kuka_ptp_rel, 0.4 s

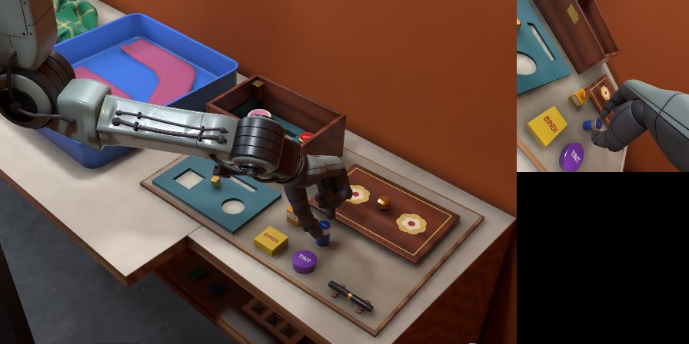R joints 43 -10 97 34 -62 -89, 441 -200 66, 17 -29 -94, 87 50 0, 19, tips 20 29 149, 20 83 150, 8 52 90, -13 48 80. Torso joints 834. Camera -92 -892 891, 39 67 -64, 86 -51 0

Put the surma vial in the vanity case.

PTP_REL {A1 0.00, A2 0.20, A3 -1.57, A4 0.42, A5 1.14, A6 -0.89}
GRIP(9.5)
SET_thumb({thumb_x 0.1, thumb_y 4.7, thumb_z 0.0})
SET_index({index_x 1.6, index_y -10.0, index_z 0.1})
